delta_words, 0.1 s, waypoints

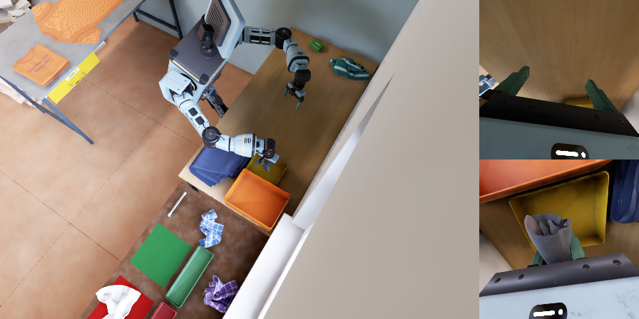R 121 1606 660, 4 100 -2, -84 4 54, 32. L 274 1545 1049, -20 97 -14, 58 0 -82, 110. Base. Camera 1725, -3 92 39, 100 3 0

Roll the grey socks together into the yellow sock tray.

R right 1 down 26 near 1 tipaway 0 close 1 L left 1 ccw 1 B500500500
